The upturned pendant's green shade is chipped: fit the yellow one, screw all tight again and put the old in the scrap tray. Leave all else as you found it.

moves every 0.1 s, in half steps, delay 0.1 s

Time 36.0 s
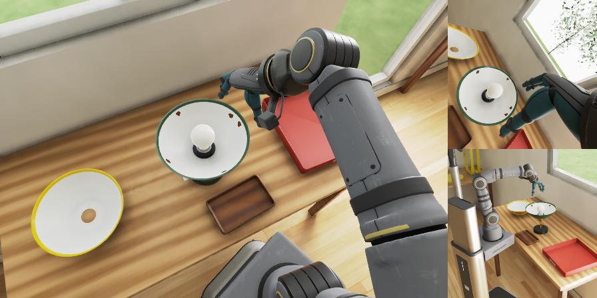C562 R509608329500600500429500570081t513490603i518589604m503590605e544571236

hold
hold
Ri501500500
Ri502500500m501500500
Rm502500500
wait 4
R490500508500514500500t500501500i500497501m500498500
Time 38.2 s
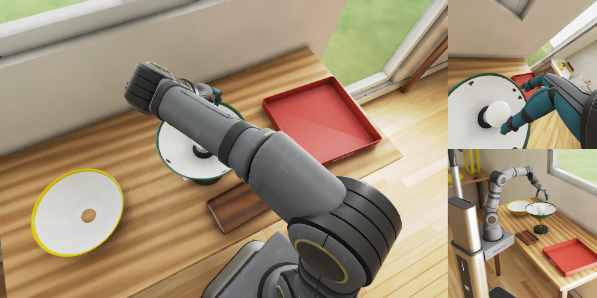C562 R488630339500600500570500572078t513493604i519582606m505585605e530574266

hold
hold
hold
hold
R502506501500516500500t500504500i501500499m500496500
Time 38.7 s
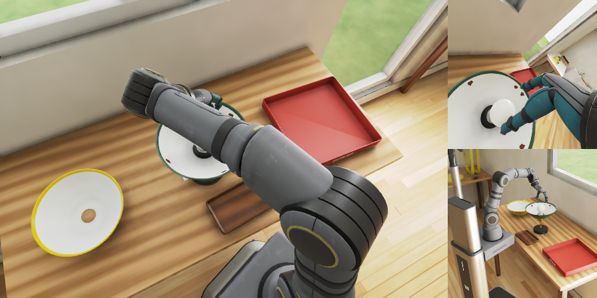C562 R488632339500600500572500570078t513493604i519582606m505585605e529574268

R504514499500534500500i501500499
R504526499500566500500i500501499m500497500
R505536497500592500500i500503498
R505544497500612500500
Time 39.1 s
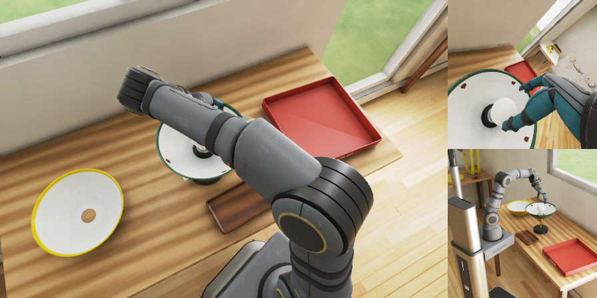C562 R488636338499600500590501545071t513497604i520579607m505582605e526578275

R505550495500618500500
R505554495501612498500t500505501i500506499m500498500
R505556495501602498500t500500501m500499500
R505550497501578498500t500499500i500502498m500501500e474540536
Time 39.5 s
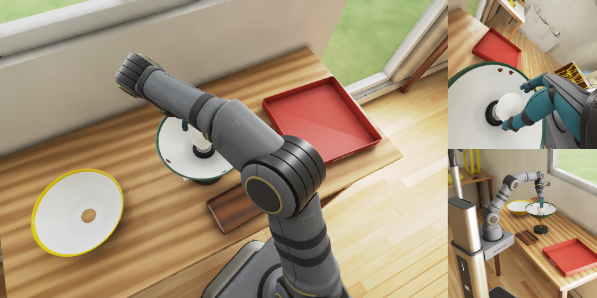C562 R489645338500600500598500481070t513499605i520583606m505581605e518587286

R502540499500554500500m500501500e478526519
R502524501500528500500t500501500i500501500m500499500e484514506
Rt500510501i500498501m500495500
Rt500500499i500499500m500501500
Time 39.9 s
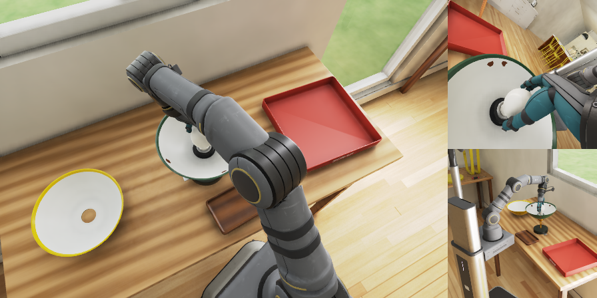C562 R489650337500600500591500457070t513499605i520584606m505580605e516590288

R500500500t500498499m500502500
Rm500503500
Rt500497500
R498498499t500507500i501496500m500494500
R494496498t500513500i500490500m500488500
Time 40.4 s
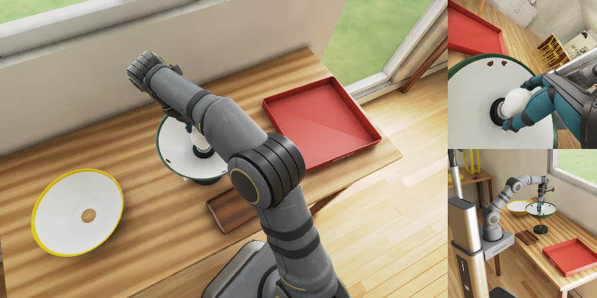C562 R489650337500600500591500457072t512497604i520582605m505582605e515590288

R492494498i500489500m500488500
Rt500506500i500489500m500489500
R499496498499498502500t500501500i500501500m500499500
R501496498499492502500t500508500i500499500m500496499
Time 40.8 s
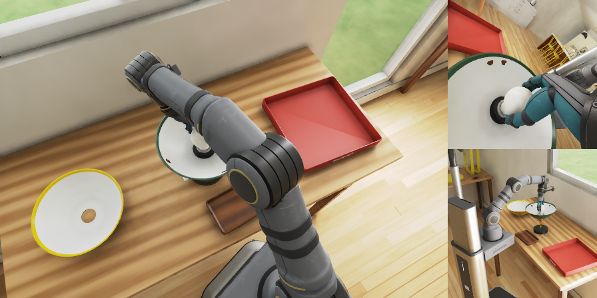C562 R489650337500600500591500458053t513506604i520572606m505572606e515591288

R500498500500482500500t500517499i499495500m500493499
R500498500500470500500t500523498i499491500m500490498
R500498500500452500500m500490498
R502498501500432500500t499521497i500489499m500488498
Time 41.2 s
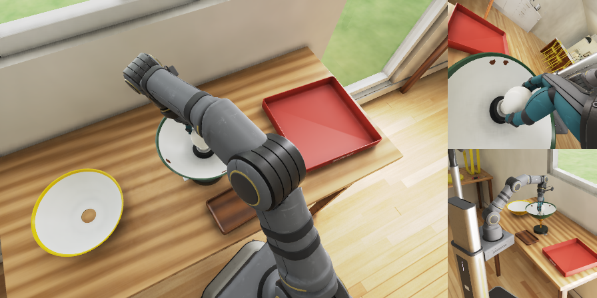C562 R488650337500600500595500468051t515508605i519572606m505572605e516588286

R502498501500406500500t496520497
R502496501500380500500
R501496502500362500500t496521497
R502496501501354498500
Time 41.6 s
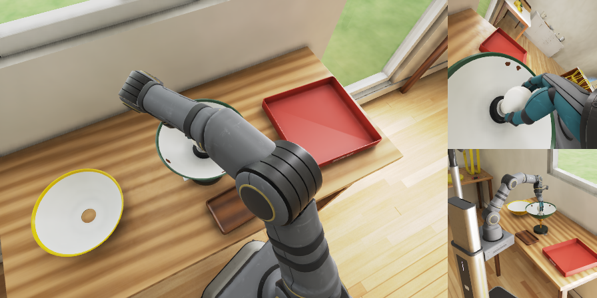C562 R488650337499600500597501523051t514508605i520571605m505571605e521580276

R500496500501352498500
R501498498500350500500
R502498501500358500500
R502498499500370500500
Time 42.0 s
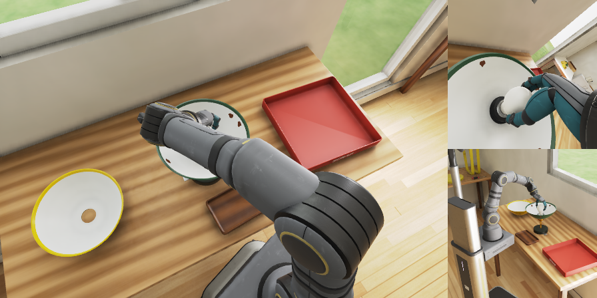C562 R488649337500600499546501589051t512508605i521571605m505571605e531572260

R502498499500382500500
R502498501499396502500
R502498501501408502500
R501498502501416502500
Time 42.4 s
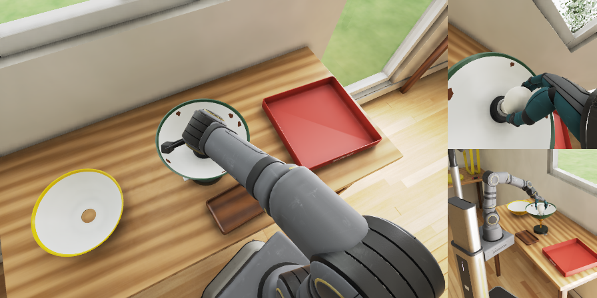C562 R488649337501600499479501598051t512509605i521572605m505572605e535570252

R501498502501418502500
R501498502499416502500t501520497i498490500
R501498504499412502500
R499498504499406502500
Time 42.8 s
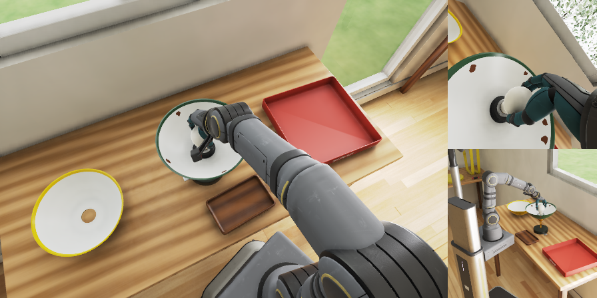C562 R489649337501600500436501577051t513509605i520572605m505572605e536571254

R499498504499390504500
R499498504497372503500
R499498504497358503500e493532612
R497498503498352501500
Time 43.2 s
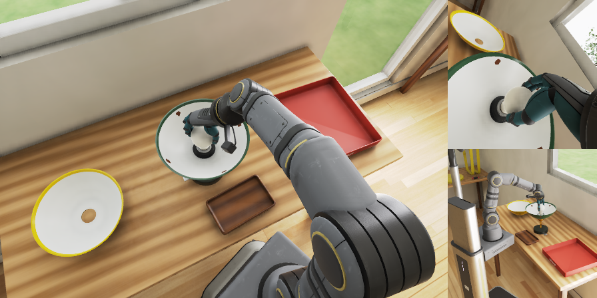C562 R489649337501600501403501523051t513509605i520572606m505572605e534573267

R498498501498350501500
R498498501498350501500
R499498502498350501500
R499498502496354501500
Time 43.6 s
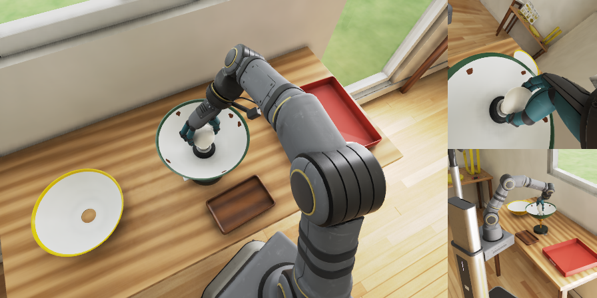C562 R489649337500600501420501440051t513508605i520571606m505571605e532583285

R499498502496370499500
R498498499498394499500
R498498499498432499500
hold
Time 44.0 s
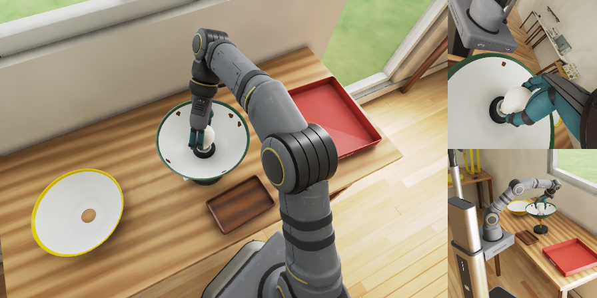C562 R489649337499600501479501402051t513508605i520572606m505571606e525592294

hold
hold
hold
Rt499512499i499495500m501494499
R500498500500502500500t500501500i500499500m500499500
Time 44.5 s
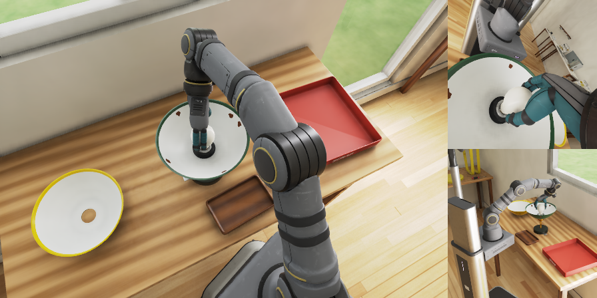C562 R489649337500600500488500401052t513507605i520572606m505571606e525593295

R500498500500504500500t500499500i500501500m500501500
R500498500500508500500t500499500i500502500m500502500
R500498500500520500500t500499500i500502500m500502500
R500500500500540500500t500498500i500503500m500503500
R500500500500576500500t500493500i500507500m500506500
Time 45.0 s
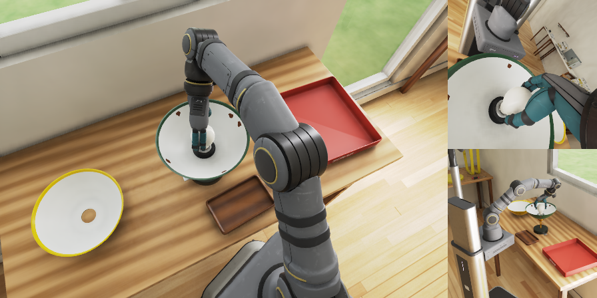C562 R488649337500600500481500402056t513505605i520574606m505574606e526592294

R500500500500608500500t500492500i500505500
R502498501500632500500t499495500
R502498501500642500500t499499500
R502498501500646500500
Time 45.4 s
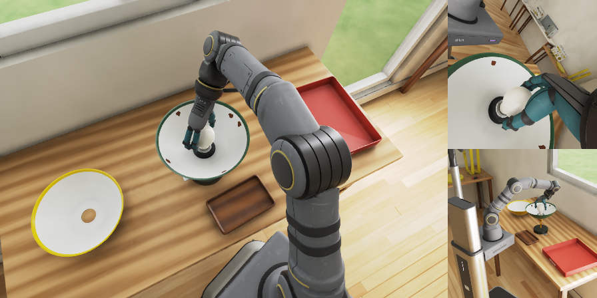C562 R488649337500600500428501430069t513498605i520579606m505579606e532582285

R500498500499646502500t500501500
R500498500499646502500
R502498501502644501500
R502498501500634500500
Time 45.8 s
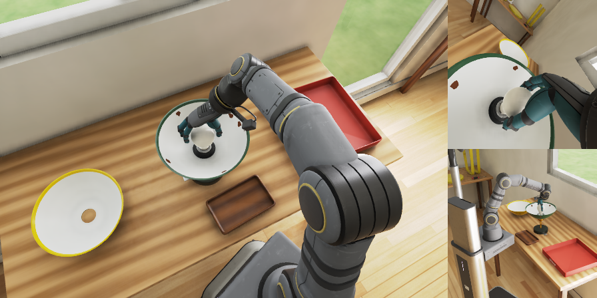C562 R488649337500600500400501508068t513499605i520579606m505579606e535573266

R502500501500626500500
R500500500502612501500
R498498501502598501500
R496498501502586499500
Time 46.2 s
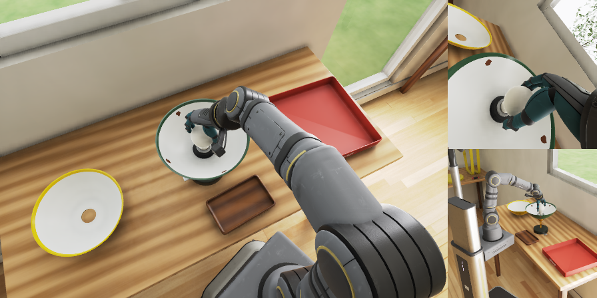C562 R489649337501600499430501572068t513499605i520579606m505579606e536570253

R498498501502582501500
R498498501502584501500
R499498502502588501500
R499498504502590501500
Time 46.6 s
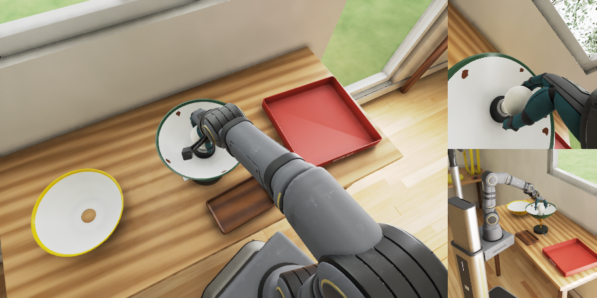C562 R489649336500600499472501596068t513499605i520579606m505579606e535570251

R498498506502604499500
R498496506502620499500
R501498504502636499500
R501498504502644499500
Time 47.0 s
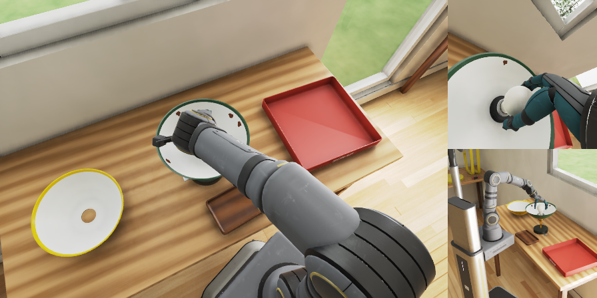C562 R488649337500600499532501595068t513499605i520579606m505579606e531572260

R501500502501646498500
R500500500501646498500
R501502498499646498500
R501502498498644499500
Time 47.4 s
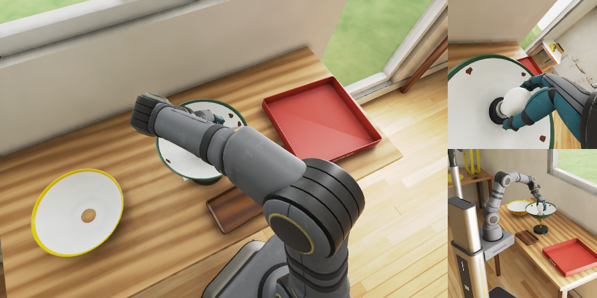C562 R488648337499600500592501539068t513499605i520579606m505579606e521580277

R500502500498630499500e461566575
R500502500498608499500
R500500500498574499500
hold
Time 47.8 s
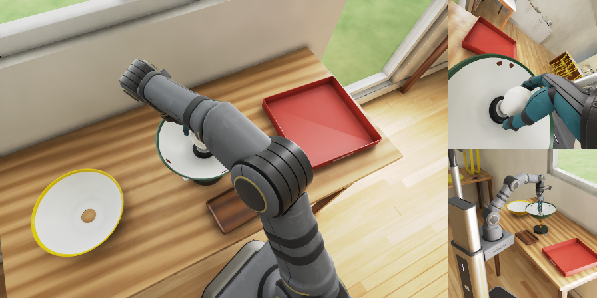C562 R488649337500600500593500464068t513499605i520579606m505579606e516590287

hold
hold
hold
R502500501t500503500i500498500m501496500
R502500501500496500500t500509500i500492500m501491500
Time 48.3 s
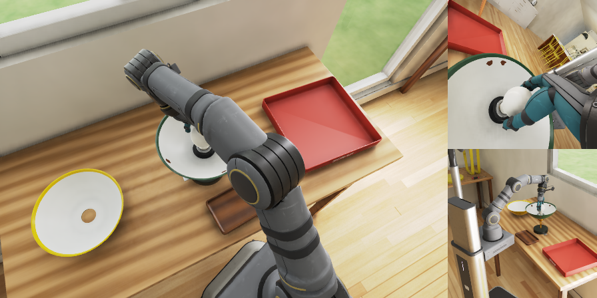C562 R488649337500600500591500458067t513499605i520579606m505579606e515590288

R502498501501482498500t500511500i500490500m500488500
R500498500500462500500t500511500i500490500m500490500
R500498500500424500500t500499500i500502500m500500499
R500498500500390500500t500505500i499501500m500497499
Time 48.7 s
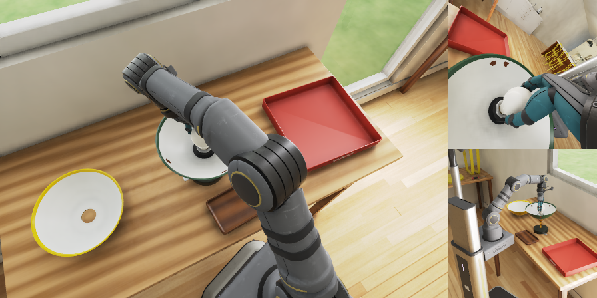C562 R489649337500600500597500476053t513506605i520572606m505572606e516588286

R500498500500366500500t500512500i499497500m500494499
R500498500500358500500t500516499i499494500m500492499
R502498501500356500500m500492499
R502498501500356500500t500516498i500493499m500490498
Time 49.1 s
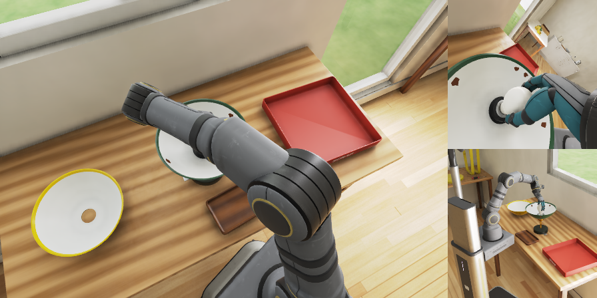C562 R488649337500600499585501553052t513507605i520572606m505572605e524577272

R502498501500354500500
R502498501500358500500t499516498
R500496500502370501500
R501498498501384502500
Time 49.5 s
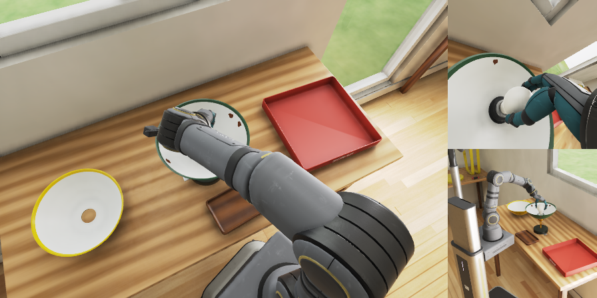C562 R488649337501600499519501598051t514507605i520571605m505571605e533571256

R500498500499396502500
R502498501499406502500
R501496502501414502500
R501498502501420502500
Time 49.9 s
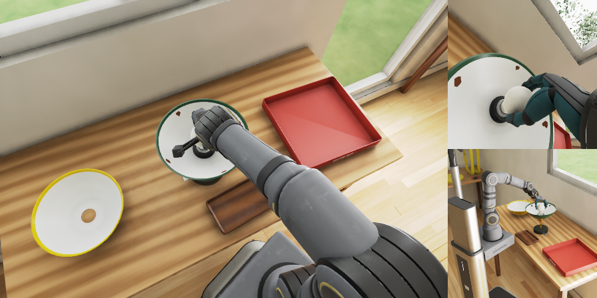C562 R488649337501600499462501593051t513508604i520572605m505572605e536570251

R501498502499418502500
R501498502499410502500
R499496502499400502500
R499496502499386504500
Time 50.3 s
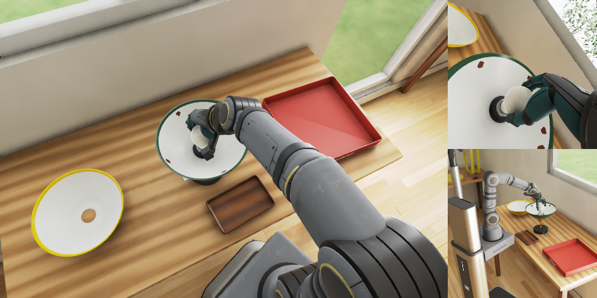C562 R489649337502600500422501562051t513509604i520572605m505572605e536571255

R499496504497372503500
R499496504497362503500
R499496504498356501500
R499496502498356501500
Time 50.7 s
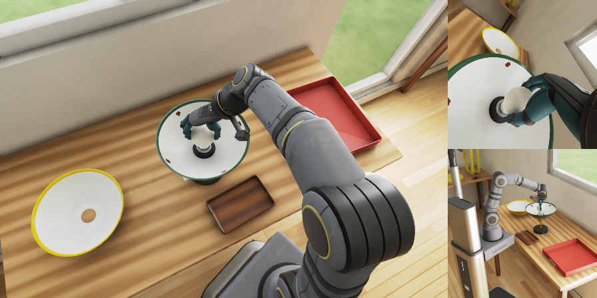C562 R489648337501600501400501491051t513508604i520572605m505572605e533575271

R499496502498354501500
R500496500498354501500
R500498500498354501500
R500498500498370499500
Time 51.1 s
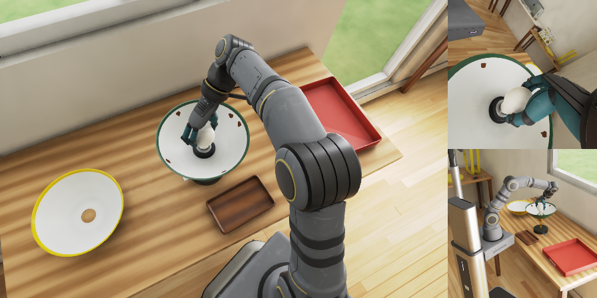C562 R489648337500600501441501419051t513508604i520572605m505572605e528585288

R500498500498392499500
R500496500498428499500
R500498500498462499500
R500498500
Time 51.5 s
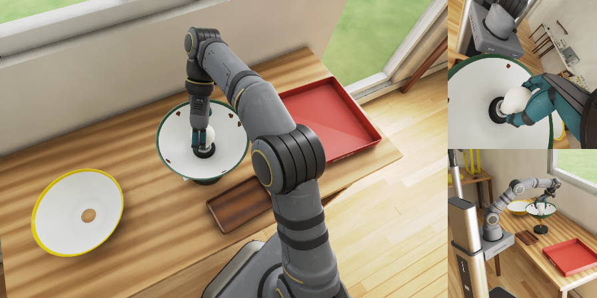C562 R489648337499600500487500401051t513508604i520572605m505572605e523592294

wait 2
Rt500514499i499493500m501491499
R500498500500502500500t500506500i499497500m501496500
R500498500500504500500t500499500i500501500m499500500
R500498500500508500500m499501500
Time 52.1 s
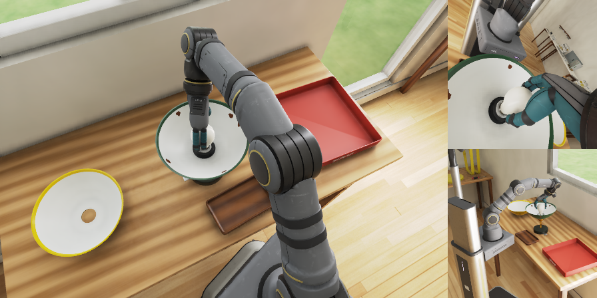C562 R489648337500600500487500401053t513507605i520572605m505572605e523593294

R500498500500520500500t500499500i500502500m499502500
R500498500500540500500t500498500i500502500m500502500
R500498500500576500500t500496500i500504500m500504500
R500500500500608500500t500493500i500506500m501506500
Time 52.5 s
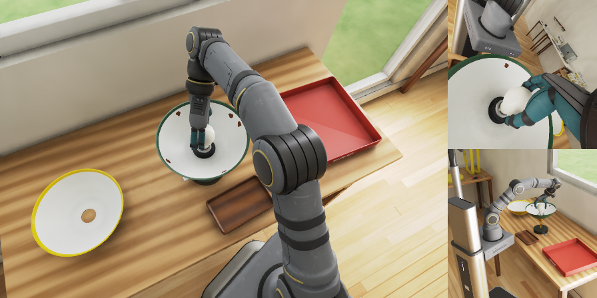C562 R488648337500600500467500405058t512504604i520575605m504575605e525590292

R500498500500632500500
R500498500500642500500t500497500
R502498501499646502500
R502498501499646502500
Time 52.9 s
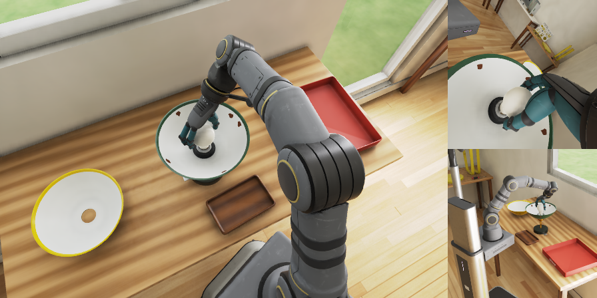C562 R488648337501600500410501456068t512499604i520580605m505580605e532579280

R502498501499644502500
R500498500500642500500
R502500501500636500500
R500500500502626501500
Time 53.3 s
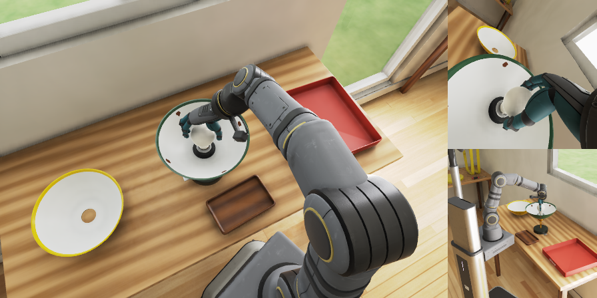C562 R489648337501600499407501537068t512499604i520580605m505580605e535572261

R500500500502614501500
R498498499502598499500
R498498501502588499500
R496498501502584501500
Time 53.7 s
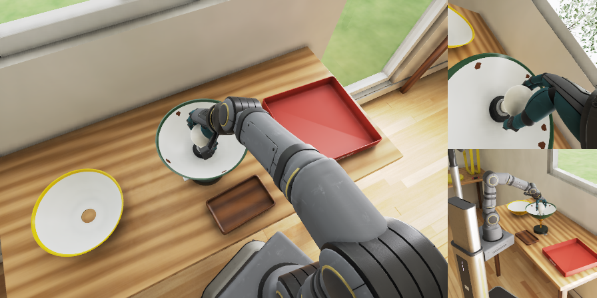C562 R489648337501600499445501584068t512499604i520580605m505580605e536570252

R498498501502586501500
R498498501502590501500
R499498504502594499500
R500496506502610499500
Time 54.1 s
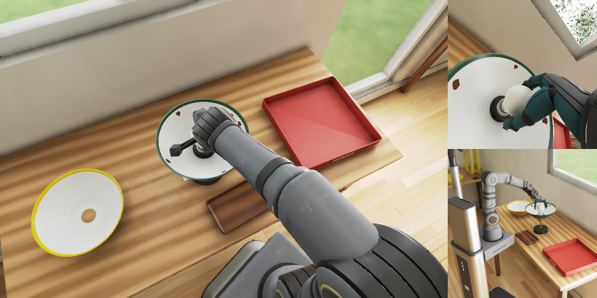C562 R489648336500600499493501600068t512499604i520580605m505580605e535570252

R500496506502626501500
R499496504502638501500
R499498504502644499500
R499500502501646498500e439546606
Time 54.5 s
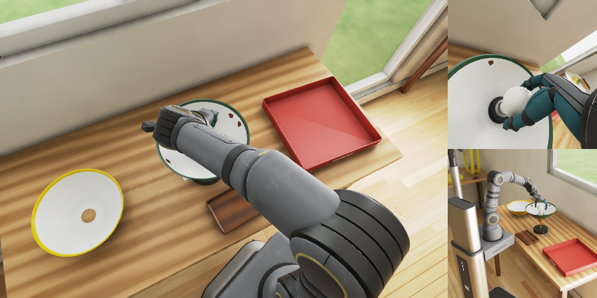C562 R488648337499600500571501571068t512499604i520580605m505580605e528573264

R500502500501646498500
R500502500499646498500
R501502498499644498500
R501502498498626499500
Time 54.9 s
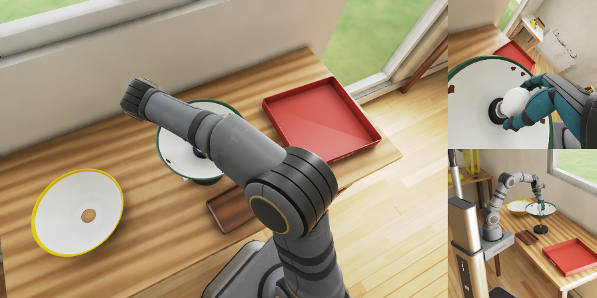C562 R488648337499600501600501505068t512499604i520580605m505580605e518583280

R500502500498602499500
R500500500498564499500
hold
hold
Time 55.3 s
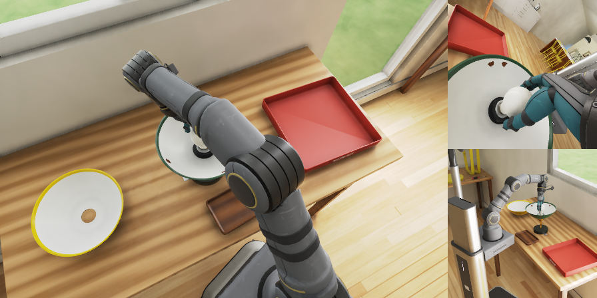C562 R488648337500600500591500459068t512499604i520580605m505580605e514590287

R502500501500502500500
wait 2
Rt500505500i500494500m500495500
R500500500500496500500t500511500i500489500m500489500
R500498500500482500500t500512500i500487500m500488500e507494496
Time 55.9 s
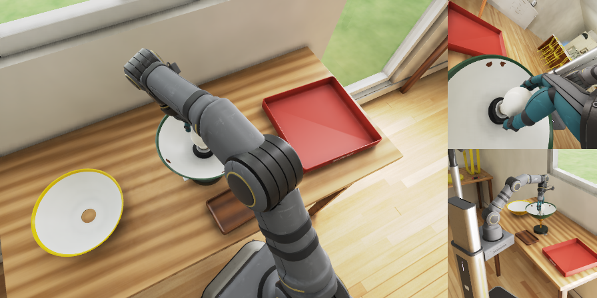C562 R489648337500600500591500458064t512501605i520577605m505577605e514590287

R500498500500462500500t500501500i500499500m500499500
R500498500500424500500t500505500i499498500m500499499
R500498500500390500500t501512500i499496500m500496499
R500498500500366500500t501517499i499492500m500493499
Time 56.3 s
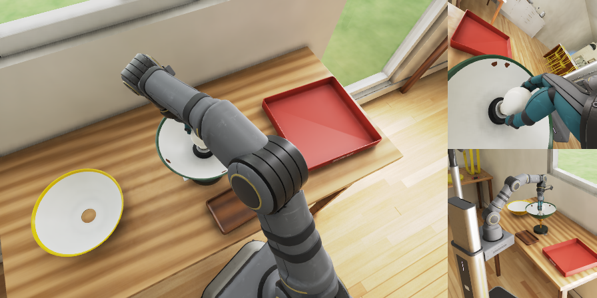C562 R489648337500600500599500484054t513506605i520572605m505573605e517585282

R500498500500358500500t500516499m500493499
R502496501500354500500t500517498i499491499m500491499
R502496499500354500500
R502498499500354500500
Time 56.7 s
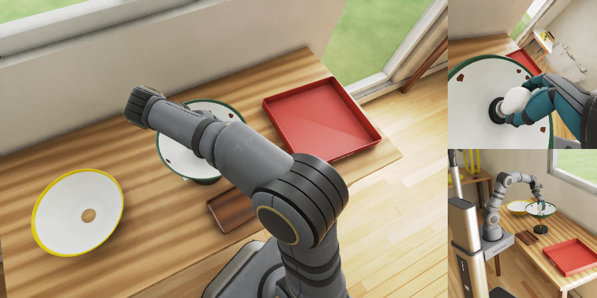C562 R488648337499600500572501569052t513507605i520571605m505571605e526575267

R502498499500356500500t499517498
R502498499500368500500
R502498499502382501500
R502498501502396501500
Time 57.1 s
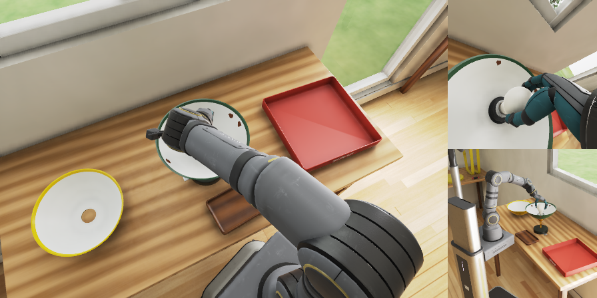C562 R488648337500600499511501599051t514508605i520571605m505572605e534571253

R502498501501406502500
R504498501499412502500
R503498503499416502500
R503498503500412500500
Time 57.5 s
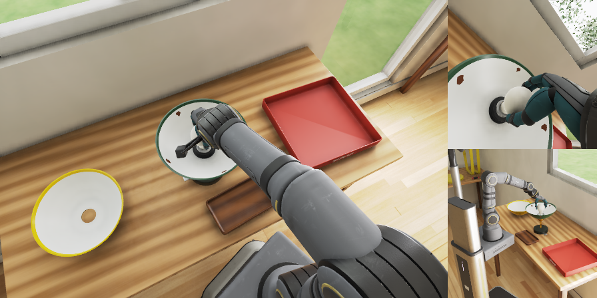C562 R488648337501600499457501590051t513508604i520572605m505572605e536570251

R501498502501406502500t498515499i500490500
R501498502501400502500
R501498502499386504500
R501498504499372502500
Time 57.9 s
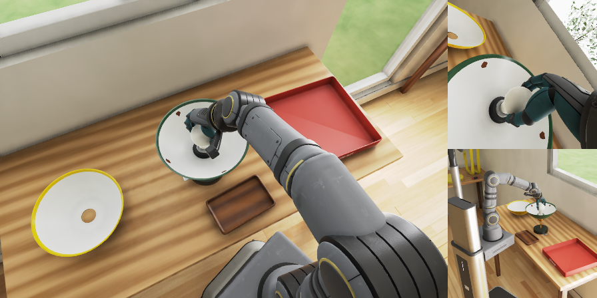C562 R488648337501600500416501555051t512508605i521572605m505572605e536571258

R501498504499360502500e487532610
R501498504499356502500
R501498504498354501500
R501498502498354501500
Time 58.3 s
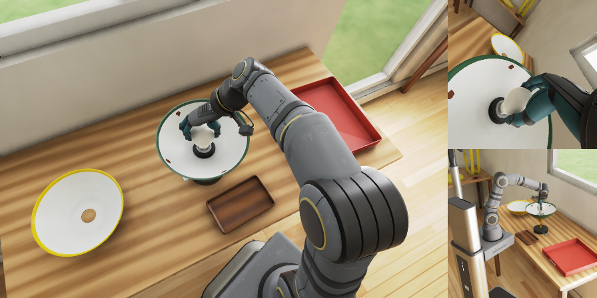C562 R489648337501600501402501479052t511507605i521571605m506572605e533577276

R501498502498354499500t500517498
R499498502498356499500
R499498502498372499500
R499498502498394499500
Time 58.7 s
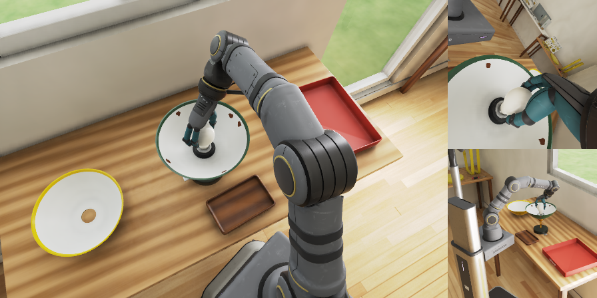C562 R489647337500600501451501413051t512507605i521571605m506572605e527589291

R499498502498430499500
hold
hold
hold
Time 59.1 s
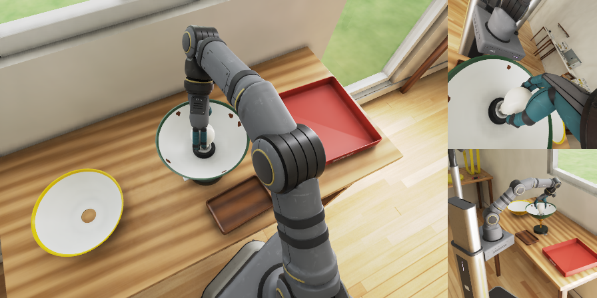C562 R489647337500600500488500401051t512507605i521571605m506572605e524593294

Rt501517499
hold
Rt501510500i499495500m500495500
Rt500502500i500499500m500499500
R500498500500502500500t500499500i500501500m500501500
R500500500500504500500t500499500i500501500m500501500
R500500500500512500500t500498500i500502500m500502500
